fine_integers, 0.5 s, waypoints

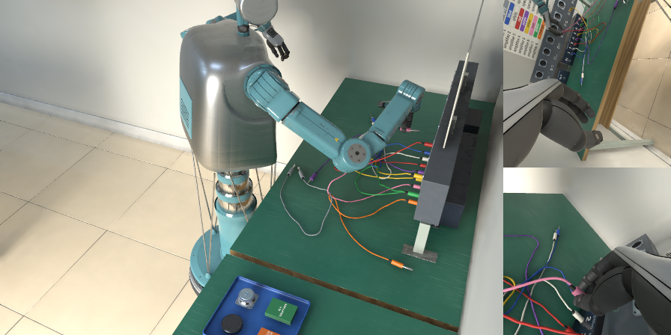R 571 -229 187, 7 -1 -100, 66 75 4, 8, tips 15 33 124, 20 56 126, 3 56 126. L 370 440 203, 31 14 -94, -40 92 0, 24, tips 15 -27 124, 21 -66 125, 4 -66 125. Base. Camera -343 -1375 1114, 23 75 -62, 95 -32 -4
57098,-22915,18699,10868,28735,235,768,1477,3301,12438,1984,5559,12553,340,5579,12551,36952,44003,20293,-5648,27412,1033,2408,1499,-2710,12445,2109,-6622,12541,442,-6614,12529,0,0,0

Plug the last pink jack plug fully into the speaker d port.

64253,-22048,16620,11607,28326,191,0,1615,5124,11831,1982,4349,12084,417,4957,12257,36939,44006,20295,-5646,27408,1010,2439,1477,-2681,12442,2111,-6615,12543,445,-6622,12526,7,-6,-1
